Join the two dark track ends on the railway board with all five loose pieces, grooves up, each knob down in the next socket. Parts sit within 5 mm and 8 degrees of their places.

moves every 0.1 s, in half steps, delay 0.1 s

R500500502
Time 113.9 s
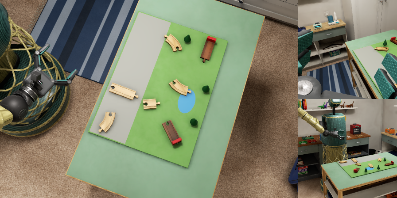C573 R436781367556516581570542443112e334693261

B500500505
B500500518
B500500535
B500500551
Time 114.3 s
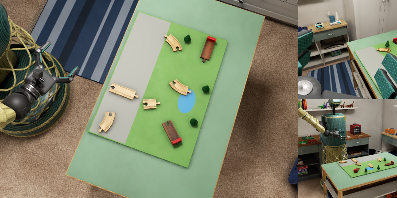C573 R439781373552516584573542447112e342693262

R503500506 B500500561
B499500566
B499500566
B500500560
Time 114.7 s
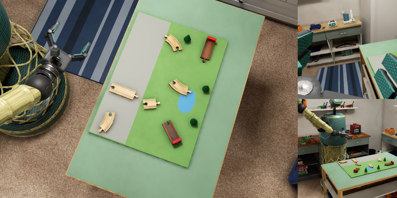C573 R445781393537516591581542459112e365693267

B501500549
B500500534
R500500498 B500500517
hold
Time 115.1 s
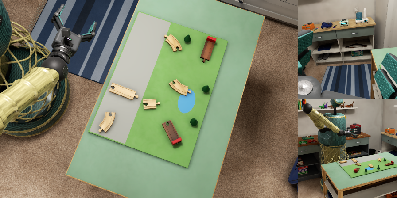C573 R448781409525517595586542470112e387693275

R498498498
hold
R500500500
hold
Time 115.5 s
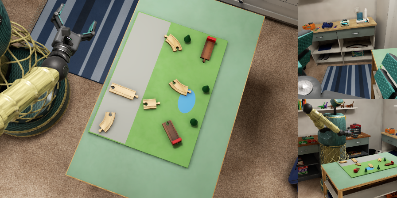C573 R448781409525516595586542470112e388693275

hold
R506512483496500499460
R511526462494500497460
R518540437489500493460
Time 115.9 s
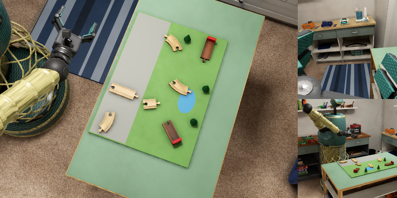C573 R449783406525518595586541469106e387693274

R524552418485500492463
R528562406481500492500e479488497
R529566399481502490500e484486502
R531566397479502491500e490490503
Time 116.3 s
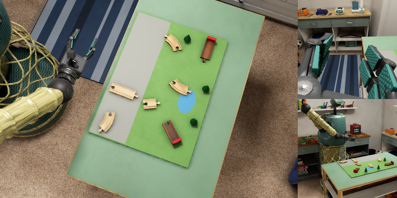C573 R454794388527527593588532465059e383693272

R531566397479500491500e496496501
R531568397479500491500e502500502
R531568397479500491500
R531566397479502493500
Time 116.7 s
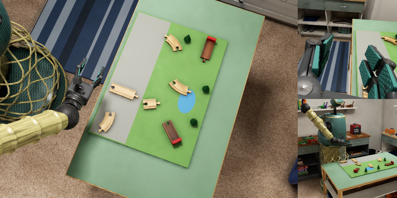C573 R460809366529538588590521461059e382693271

R531566397479502493500
R531568395479500491500
R531568397479500491500
R528562408481502492500
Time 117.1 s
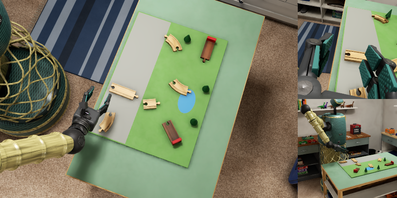C573 R466823343532548582591509459059e383696270

R524552420483502494500
R519538441487502496500
R513524462492500497500
R506514481494500499500
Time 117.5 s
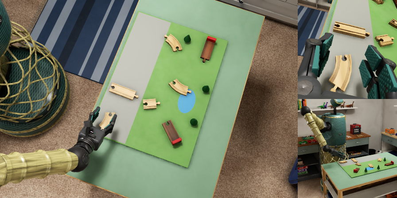C573 R470833327535555576591501458059e386700268

hold
hold
hold
hold
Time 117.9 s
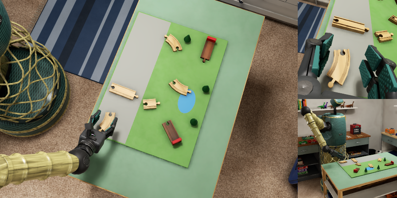C573 R471834326535556575591500458059e387701268

hold
R502498502
R502498504
R501498504
hold
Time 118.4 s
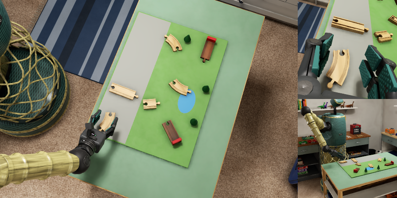C573 R471834326535556575591500458059e387701269

hold
hold
R501524508500500498500
R502546514
R504548514502502500500
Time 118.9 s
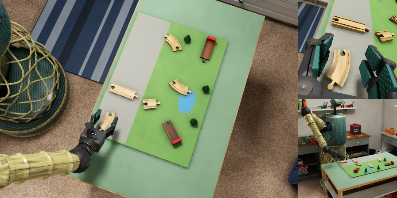C573 R471837327535556575591500458059e387702268

R506532511e517530492
R504520512e514518498
R501512510
R501506506
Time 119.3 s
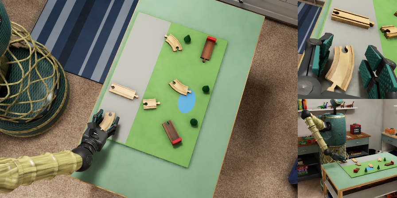C573 R472844329535555575590500457059e391709266

hold
hold
R500500502500500500470
hold
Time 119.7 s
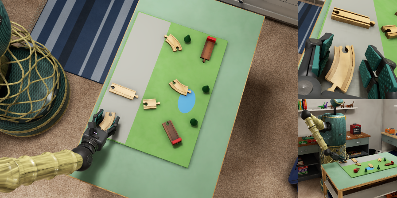C573 R472845329536555575590500457059e392710265

R500498502
hold
hold
hold
R500486502
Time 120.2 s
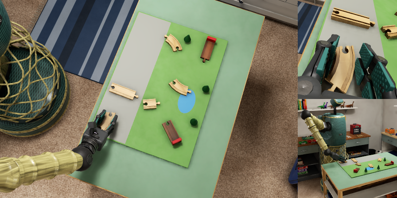C573 R472845329535555575590500457039e392710265

R502470504
R516460512
R534460526498502500500
R560464541500506500500
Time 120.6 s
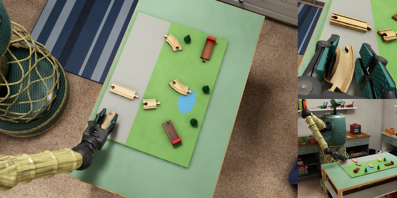C573 R473840330536555575590500457039e391706267

R577470551500508500500
R588478559500508500500
R597484562500510498500
R597490564500510498500
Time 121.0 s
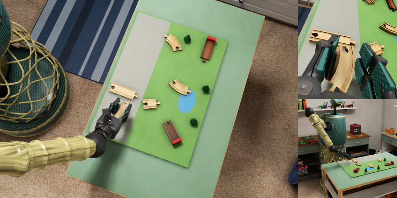C573 R489833340539556573588500453039e399704275

R597494564502510500500
R599496566502510500500e565520550
R597498564500510500500
R597498564500510498500
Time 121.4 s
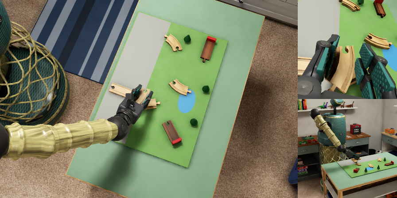C573 R510832353543556571585501448039e413707285

R597500564500510498500
R597502564500510500500
R599502564500510500500
R599502564500510498500
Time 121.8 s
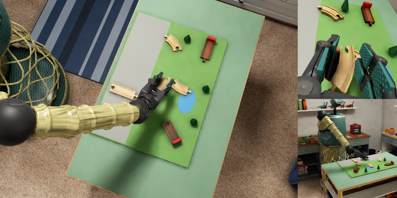C573 R534832368548556568581501442039e430713302

R597504564500510498500
R597508562502512500500
R597512562502512500500
R588516557500510498500
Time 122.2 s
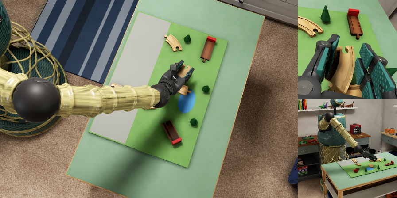C573 R554833381552556565577501437039e441721319

R577520549500508498500
R557520535500506498500
R539520523500506498500e521530538
R520516512e513520521
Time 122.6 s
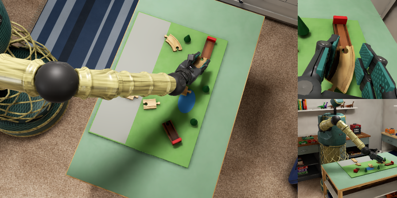C573 R569837391555555562574501433039e448729331

R507512505e507514507
R502506498500500500500e501508496
hold
hold
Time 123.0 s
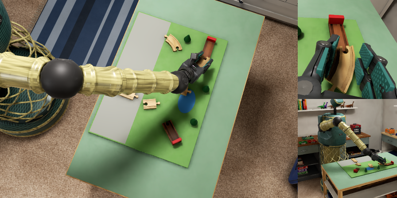C573 R571840392556555562574500432039e449731332

hold
hold
hold
R498504500
R498508502500500498500
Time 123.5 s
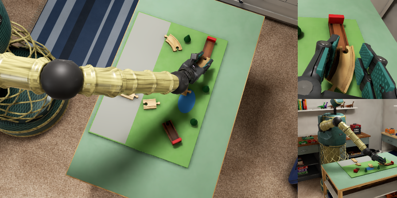C573 R571840391556555562574500432039e449731331

R498512502
R500512500
R502508500
R502504500
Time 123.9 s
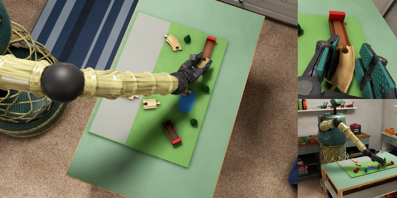C573 R571842391557555562574500432039e450734330

R498504502
hold
R498504500
R500506500
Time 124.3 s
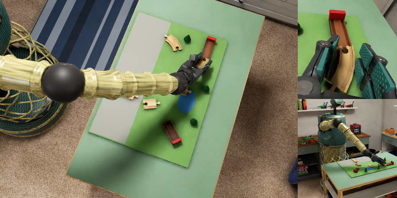C573 R571843392557555562574500432039e450734330

R500510502
R500510502
hold
R500502500
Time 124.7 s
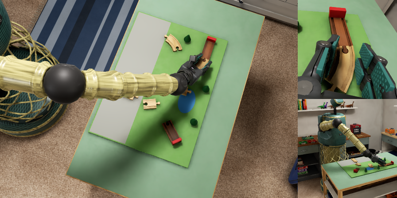C573 R571845392557555562574500432039e450736330

hold
hold
R500502500500500500514
hold
hold
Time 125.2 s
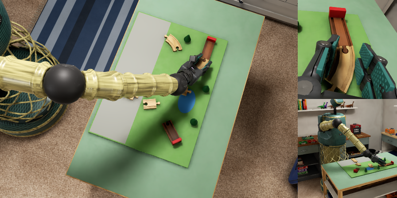C573 R571845392557555562574500432043e450736330

hold
R500494502
R500482502
R496472499500502500506
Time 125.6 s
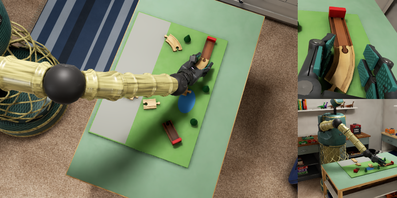C573 R571844392557555562574500432053e450735330

R480462484500508500500
R466462474500512500500
R468472474500510500500e473472447
R476488483500508500500e481484466
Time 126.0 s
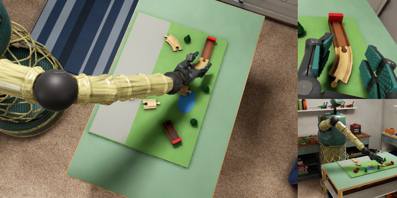C573 R565837387561555557569500427059e445728320

R483494490500506500500e485496466
R481494490500506500500e484506456
R482494484500508500500e480518442
R482496484500508500500e477534428
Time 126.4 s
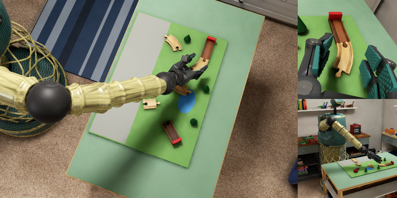C573 R562836385563555555565500424059e442728314

R481498490500506502500e473554415
R474502501e469596399
R476494489502506500500e457632385
R471490465502512500500e440642383
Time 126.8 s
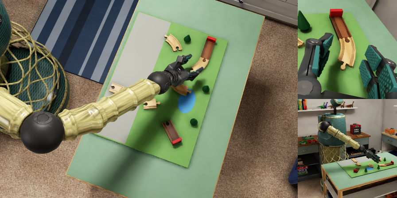C573 R557836383565556551561500421059e434749289

R460486453500518498500
R450490456500518498500
R444492459500520498500
R427496447500526500500
